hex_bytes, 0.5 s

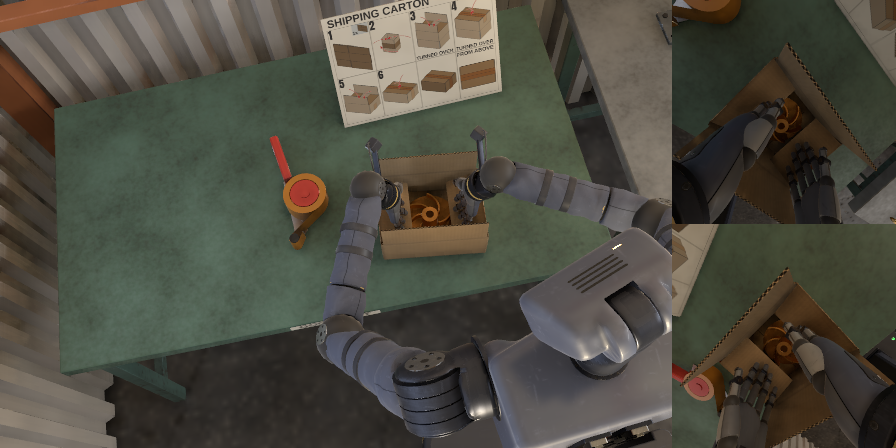R 32 1514 661, -89 46 -6, 44 87 23, 27, tips 56 104 75, 26 143 97, 5 149 107, -17 144 98, -40 123 85. L 26 1513 667, 89 45 10, 46 -88 -15, 27, tips 55 -104 74, 27 -143 97, 5 -149 108, -18 -145 98, -40 -123 85. Base. Camera 1674, -11 92 37, 99 12 0

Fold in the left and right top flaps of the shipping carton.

790A1D7CC6547FF80DB3B8008008008008008007F68297DB7F28047FC8008008007BD5D97D79A080B80EB508008008008008008007FD7EC7DA8047F37F4800800800800800800
